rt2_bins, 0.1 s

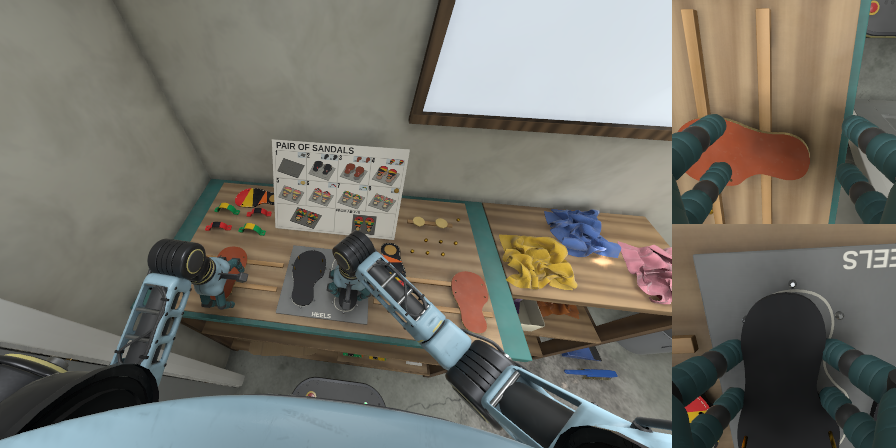R 390 2 907, 2 0 -100, 5 100 0, 46, tips 19 -32 131, 19 30 131, -19 33 131, -19 -35 131. L 343 317 961, 17 0 -98, -98 0 -17, 74, tips 19 45 131, 19 -45 131, -19 -45 131, -19 45 131. Base. Head 6 53. Camera 126 11 1565, 60 7 -80, 11 -99 0

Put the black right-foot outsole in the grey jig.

0 128 128 128 128 128 128 184 128 128 128 128 128 128 128 128 128 128 128 128 128 128 128 128 128 128 86 128 128 128 128 128 128 128 128 128 128 128 128 128 128 128 128 128
